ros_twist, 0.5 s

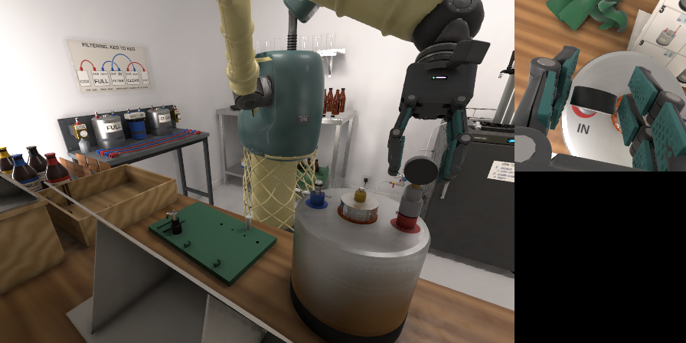R 916 -208 1103, 40 -44 -81, -74 -67 0, 50. Camera 1137 -520 1219, -88 28 -38, 31 95 -1

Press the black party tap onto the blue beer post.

twist: {linear: {x: 0.000, y: -0.003, z: 0.025}, angular: {x: 0.00, y: 0.00, z: -0.02}}
gripper: {position: 0.050}
